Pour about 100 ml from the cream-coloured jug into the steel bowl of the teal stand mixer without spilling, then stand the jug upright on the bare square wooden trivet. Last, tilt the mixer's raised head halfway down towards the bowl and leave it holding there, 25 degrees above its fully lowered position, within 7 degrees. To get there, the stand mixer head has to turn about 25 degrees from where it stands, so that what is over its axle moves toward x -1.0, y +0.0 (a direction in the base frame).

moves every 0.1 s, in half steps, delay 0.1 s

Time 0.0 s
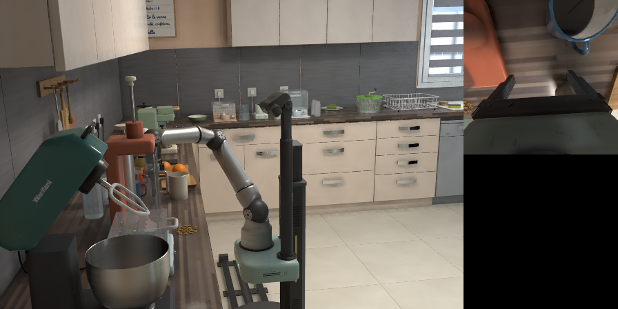C513 R417652728498600501487498599110e481610790

hold
R502490498
R504474496
R517452493504502502500
R529432491510504505500
R535438491515510507500
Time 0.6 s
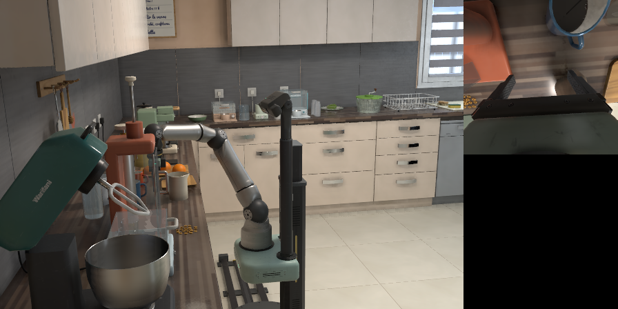C513 R422640726496600506490493599110e485607786

R532460499519520510500
R530476503521526510500
R530486505519528512500
R526492504519528514500
R526494506519528516500
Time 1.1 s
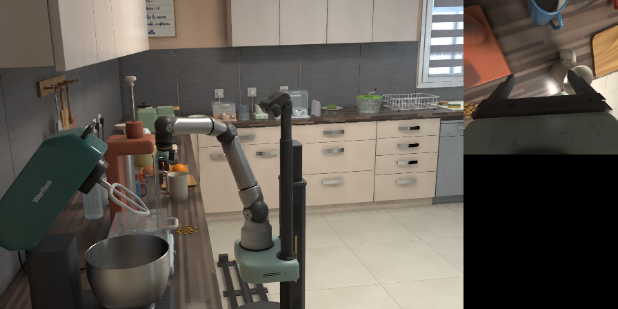C513 R429635727489596525514477596110e497600775

R526496506517528516500
R525498508514526517500
R524502506514526519500
R524504506516526520500
R521504508516526520500
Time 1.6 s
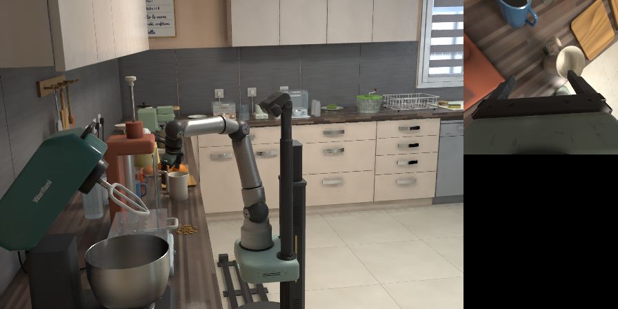C513 R436635729481588543543468585110e510596768

R521506508514526519500
R519508510512524521500
R517508510514524523500
R515508509514524525500
R515510507512522525500
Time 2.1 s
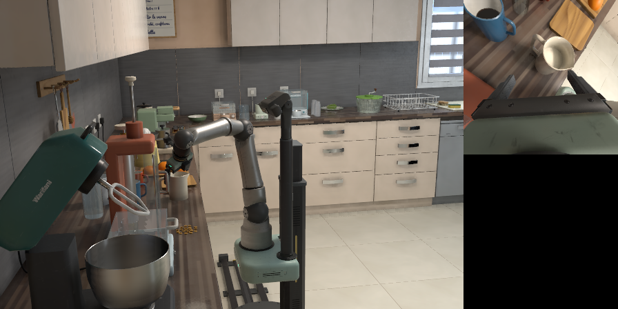C513 R441637731475577559568470567110e513595767

R513510511512522525500
R511510509512522525500
R511510507512520527500
R509510511512518527500
R505512511512518527500
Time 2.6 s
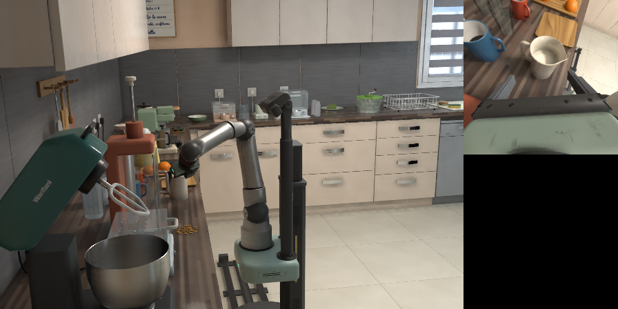C513 R444640734470562572586484549110e515595764

R503512510511518529500
R503508508510514527500
R501506506506510519500
R500504502503506510500
R500502500
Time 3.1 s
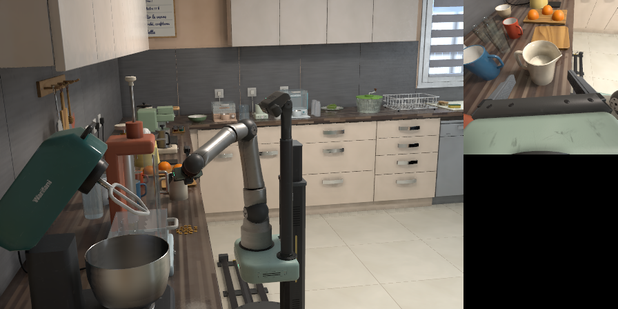C513 R445642736468550580593500537110e517594760

hold
hold
R500502502500500500500
R495510512
R492520525500502500500
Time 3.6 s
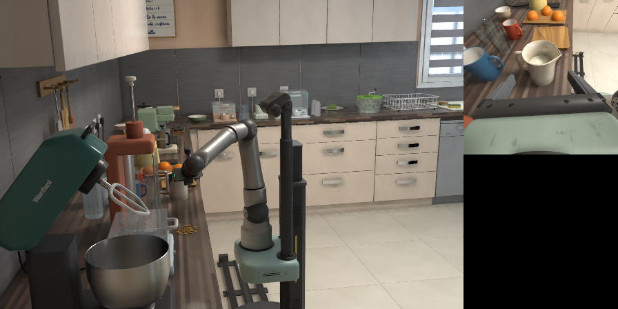C513 R445643737468550580593500537110e516594760

R486530541500504500500
R481538551500504500500e496500520
R481536553e498502520
R484530547500502500500e496502522
R487522535
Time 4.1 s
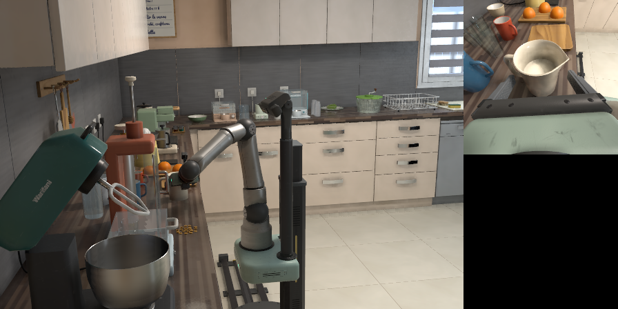C513 R440652750471550582594500534110e515595766

R492514521
R497506510
hold
hold
R500500500500500500460
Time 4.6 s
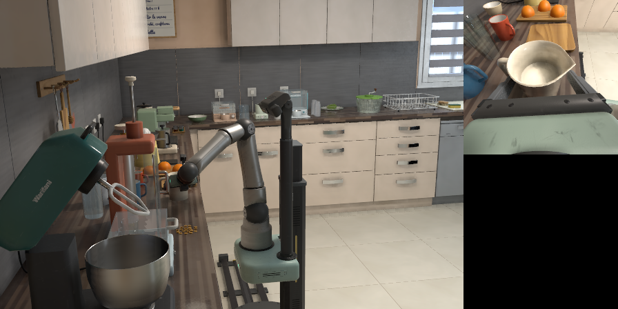C513 R439654753471550582594500534110e514595768

R500500500500500500460
R500500500500500500460
R500500500500500500490
R500500500500500500490
R500500500500500500490
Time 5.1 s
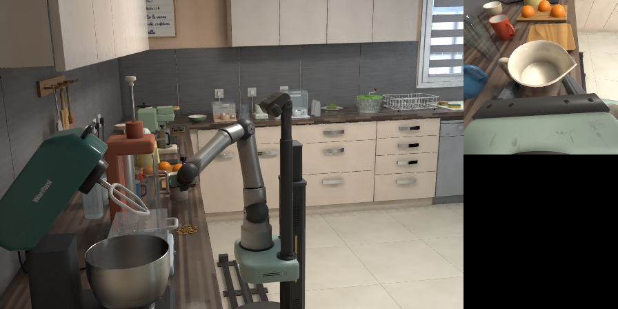C513 R439654753471550582594500534083e514595768

hold
hold
hold
hold
R500490500500496500500
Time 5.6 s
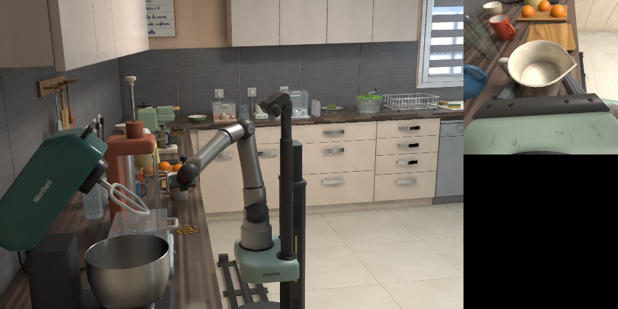C513 R439654753470550581594500534083e514595768

R498476498500492500500
R497456494500486500500
R499438484500480500500
R508438461500474502500e492508539
R514446433502468502500e497502512
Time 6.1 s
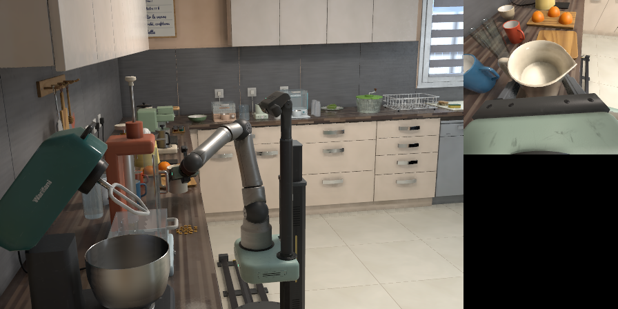C513 R439642748458551575587500549083e511597780

R518456415502466502500e497498492
R520464409500466500500e500496482
R523468404500466500500e502496474
R523470404500464502500e503496472
R521472405502464502500
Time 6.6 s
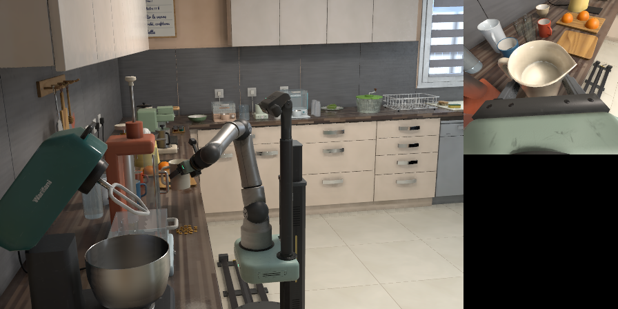C513 R445632723435551557566500575083e511596775

R520472409502466500500
R520474409500466500500
R522476414500466500500e494498479
R522478416500466502500e490500481
R520478415500464502500e490500481
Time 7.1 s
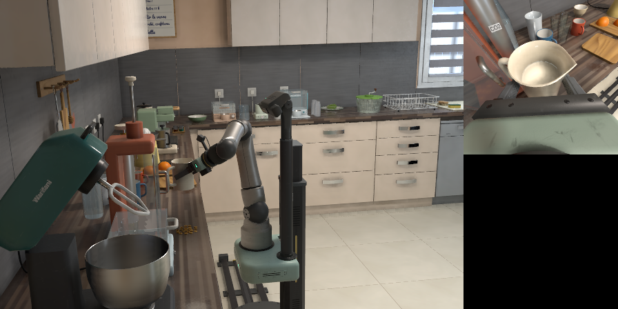C513 R451626698420550533538500593083e510596768

R520480415500464502500e496498482
R520482417498466500500e496498482
R521482420498466500500e496500482
R521482420500466502500e502500482
R521484426500468502500e510498483
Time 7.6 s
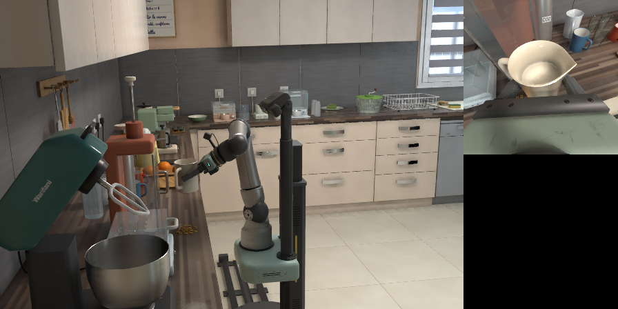C513 R457621672414550502502500600083e510595763

R518486435500472500500
R510488455500480500500
R507492472500488502500
R503494488498494502500
hold
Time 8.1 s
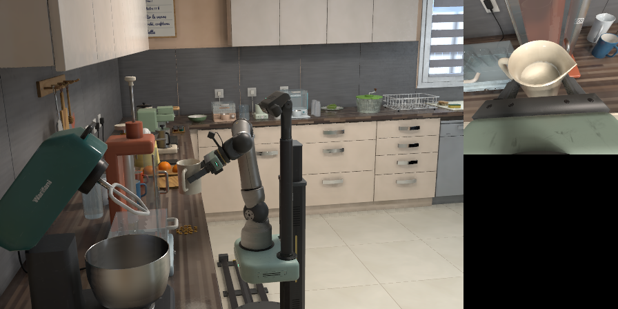C513 R460619663414550490488500599083e512595760

R500498502500500500500
hold
hold
R500498500 B500503500
B500509500
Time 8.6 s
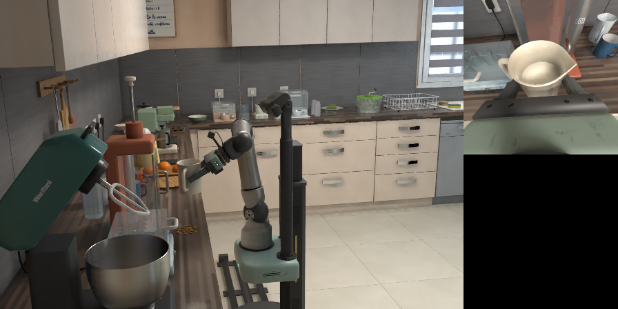C513 R460619663414550490488500599083e512595759

B500516500
B500522500
B500527500
B500533500
B500539501
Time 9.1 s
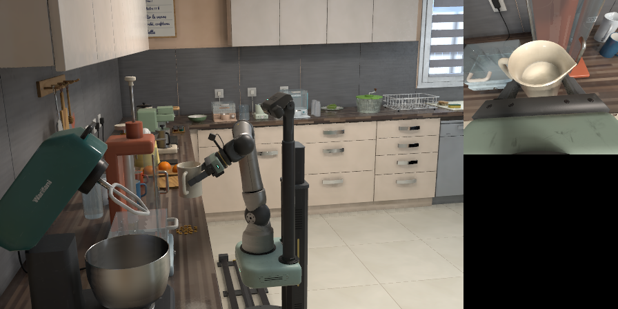C513 R461619650414550490488500599083e514595746

B500544501
B500548500
R500498500 B500553500
B501557500
B501560501
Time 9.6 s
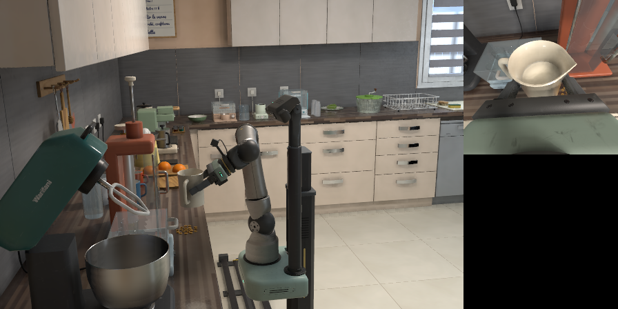C513 R465619619414550489488500599083e517595719

B500563501
B500566500
B500569500
B500570501
B501571501
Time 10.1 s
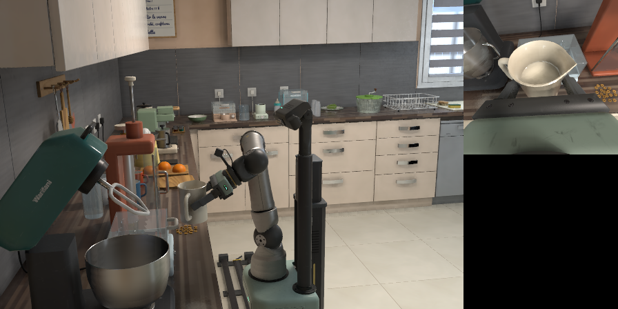C513 R470619581414550489487500599083e521595681

B501571500
B500571500
B500570501
B501569501
B501567500
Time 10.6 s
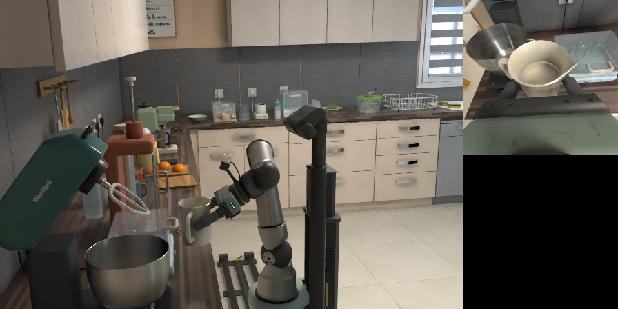C513 R474619545414550489487500599083e526595642

B500565500
B500562501
B501559501
B501555500
B500551500
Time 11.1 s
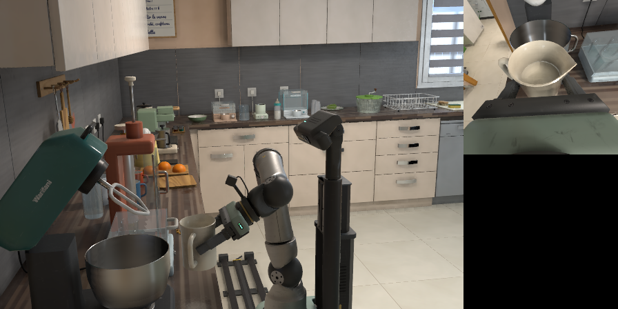C513 R478619511414550489487500599083e530595608

B500546500
B501541500
B501536501
B500530501
B500525500
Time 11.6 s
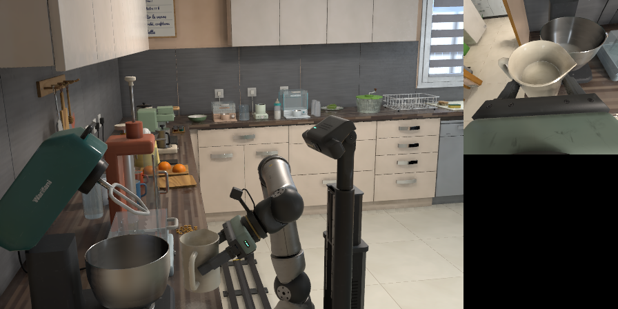C513 R481619489414550489487500599083e532595586

B500519500
B500512500
B500506500
hold
hold
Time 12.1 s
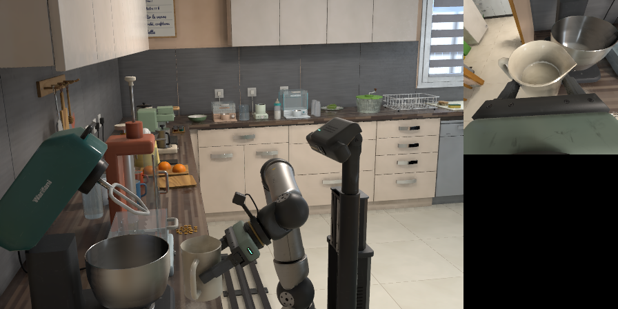C513 R482619483414550489487500599083e533595580

hold
hold
R500498500
R490494497496500502500
R474490494492500503500
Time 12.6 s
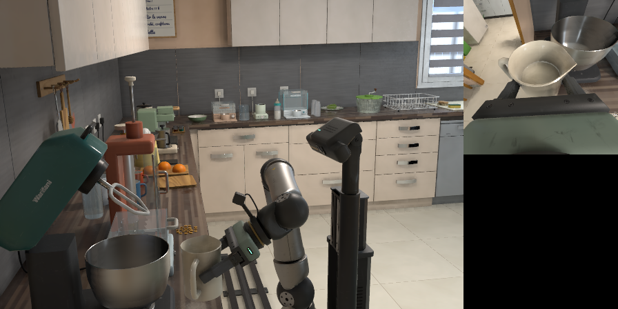C513 R481618483414550488487501599083e533595580

R453484490488500503500
R435478484482500504500
R423474481479500506500
R419470481477502506500
R418472478475502506500
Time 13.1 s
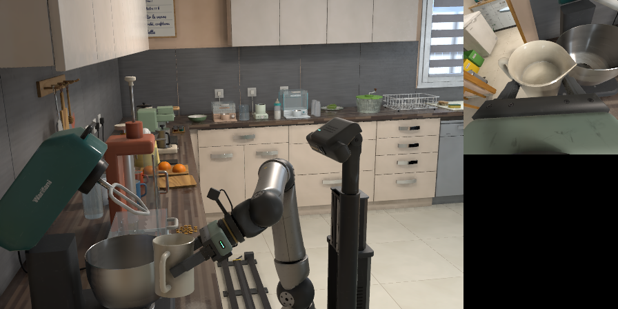C513 R462613479412544481488517598083e535595578

R419472481475500506500
R423468485471500507500e555500453
R428468491467500509500e542504456
R440474499465500509500e516502477
R457478504465500507500e496500504
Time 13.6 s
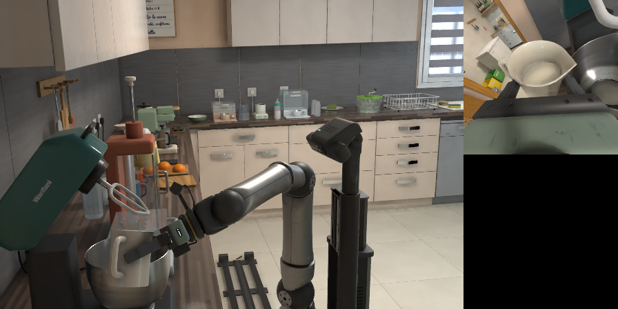C513 R442606476410532470486543589083e547595567

R469482507469500507500e482498518
R475484508471500505500e471498528
R481486506473500506500e465498533
R485488507475500506500e465500533
R489488507480500504500
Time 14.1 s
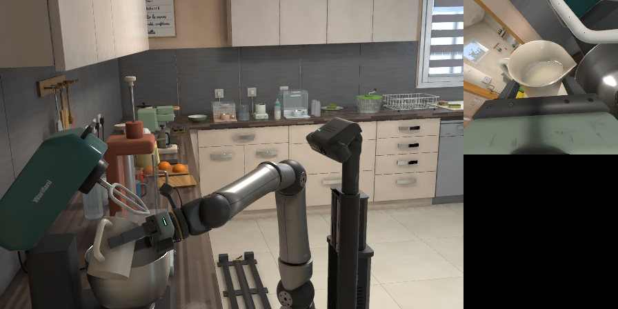C513 R435602478409518464483565575083e539594574

R491488507482500504500
R495490506484500505500
R497492506488500503500
R500492504490500503500
R500492502490500503500
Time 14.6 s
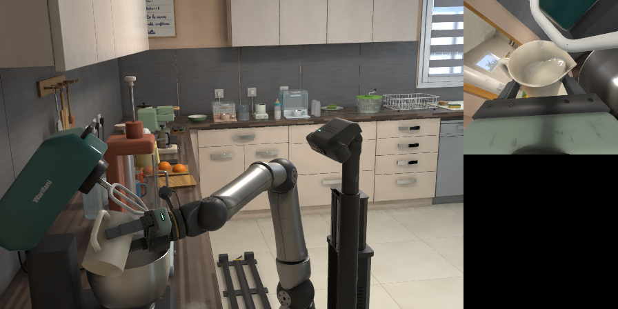C513 R434600479408510462481574564083e535595579

R500492502488500503500
R500492504488500503500
R500492504490500503500
R500492502490500503500
R500490500490500503500
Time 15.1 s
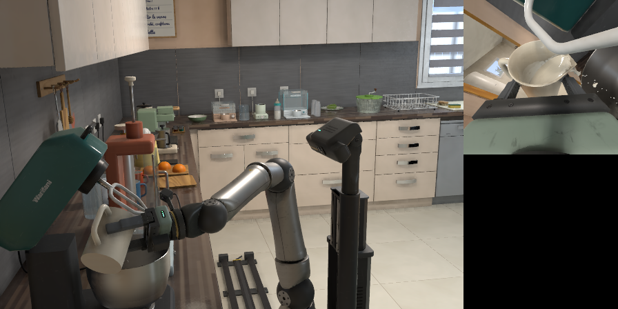C513 R434599480408504461480580557083e533595581

R500490502490500501500
R502492502490500501500
R502492500490500503500
R500492500490500503500
R500492500492500503500
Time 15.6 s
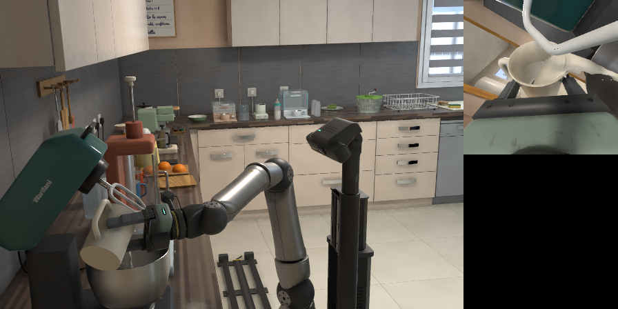C513 R434597480408499461478584549083e533595582

hold
hold
R500498500498500500500
hold
hold
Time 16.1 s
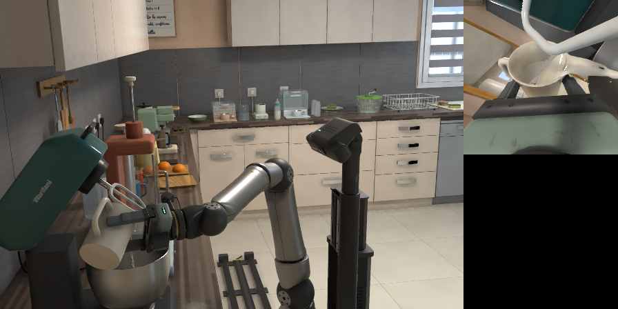C513 R434596480408498461478585547083e533595582

hold
hold
hold
hold
hold
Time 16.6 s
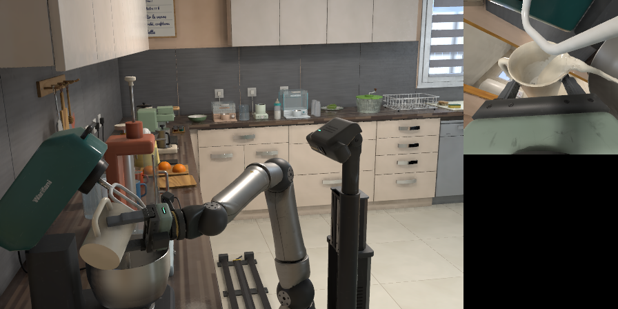C513 R434596480408498461478585547083e533595582

hold
hold
hold
hold
hold
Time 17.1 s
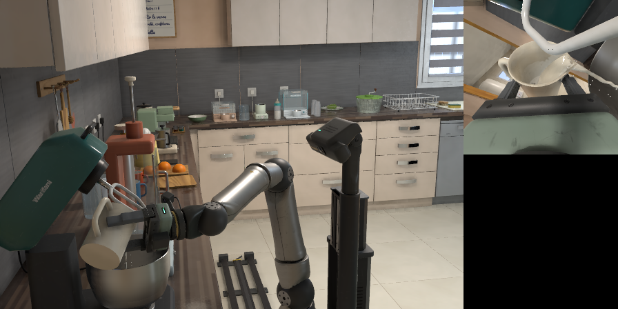C513 R434596480408498461478585547083e533595582

hold
hold
hold
R500502502506500501500
R500506500512500499500
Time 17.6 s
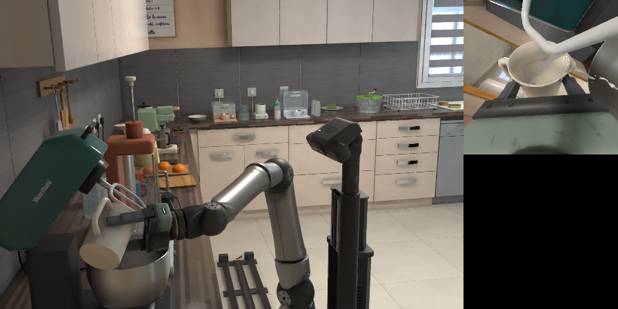C513 R434597480408499461478584549083e533595582

R500510498516500497500
R502512496522500496500
R502512496525500494500
R503512494524500496500
R505514490528500497500
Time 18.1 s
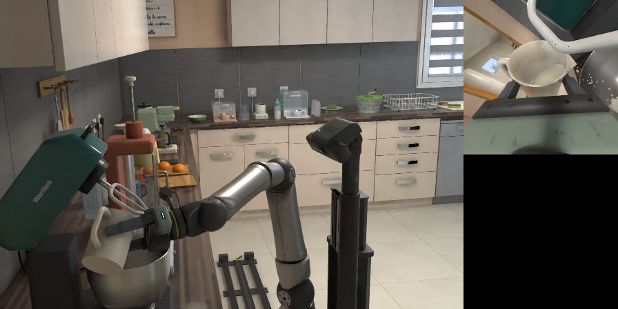C513 R434601479408512462482573566083e535595579

R511512489531500495500
R521512488531500495500
R527512490533500495500e546500456
R533514489535500493500e535502463
R537516491537500493500e520502476
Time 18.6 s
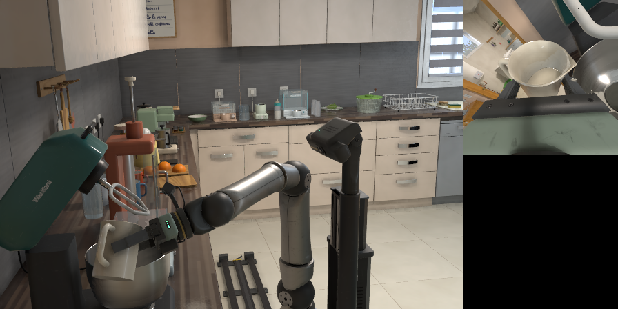C513 R440605476410529468486549586083e545595568

R550520499537500495500e498500504
R568522506533500495500
R577526513529500495500
R581526515527500494500e450500544
R583524520524500496500e465502531
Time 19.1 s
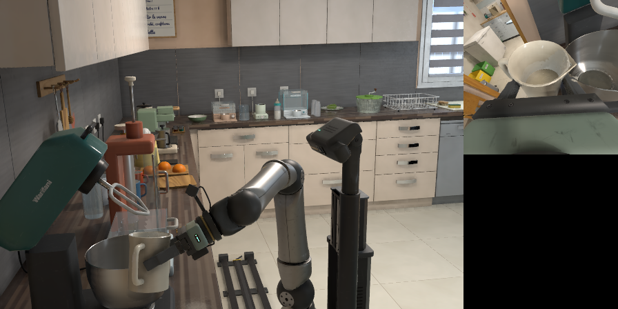C513 R459612478412543480488521597083e537594576

R582522522522500496500
R578522521520500496500
R575522519518500498500
R559516513514500499500
R535508509510500499500
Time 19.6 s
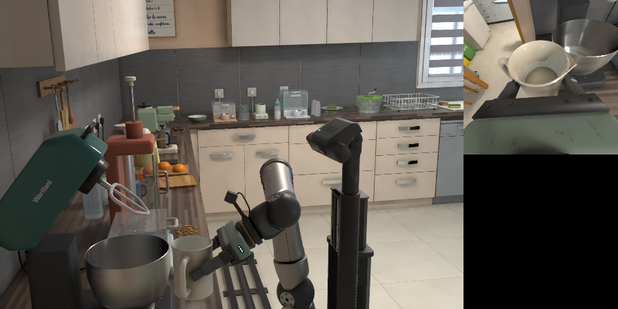C513 R480618483414549488488502599083e533595580

R516504503
hold
hold
R500496500
hold
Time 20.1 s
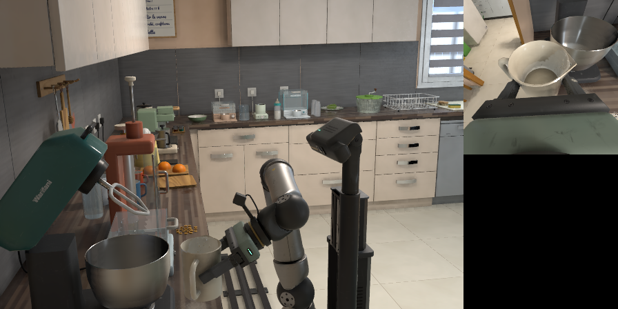C513 R482619483414550489488500599083e533595580

hold
hold
hold
hold
B500499500
